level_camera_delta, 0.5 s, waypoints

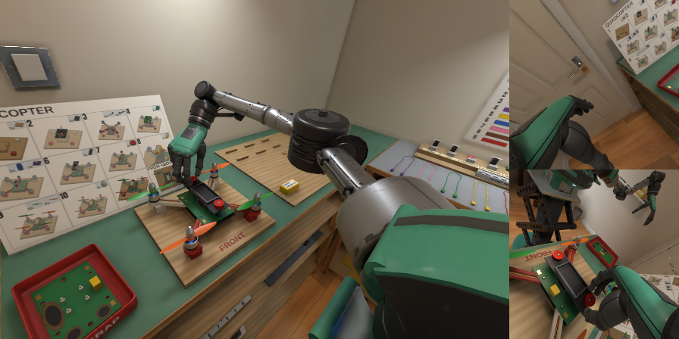R -136 332 475, -1 100 -2, -39 -2 -92, 30, tips 15 24 124, 24 69 126, 6 69 125, -10 40 66, -22 39 60. L -463 217 -38, -1 100 0, 71 1 -71, 96, tips 15 12 123, 21 -106 124, 4 -106 125, -13 -107 122, -28 -104 102. Base. Head -46 26. Camera 1302, 5 52 85, 99 -10 0

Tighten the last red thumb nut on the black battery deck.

R501502500500495499494t500505500i500494500m500496500r500500500l500500500 L501500500 B500500500 E501500
